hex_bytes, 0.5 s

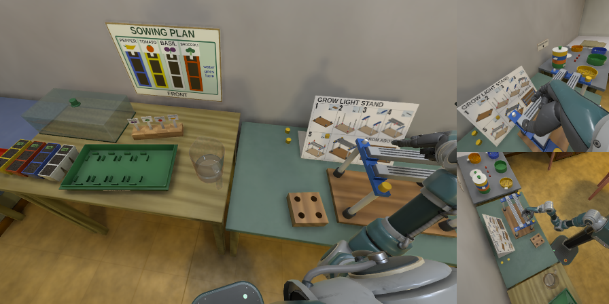R 470 384 336, -17 72 67, 97 0 24, 27, tips 15 17 125, 15 76 126, 6 44 74, -10 40 66, -21 40 59. Base. Head -15 52. Camera 737, 0 79 61, 100 0 0

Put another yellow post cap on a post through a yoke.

8057DE8297DC7F9824B74800800800800800800800800800800800800800800800800800800800800
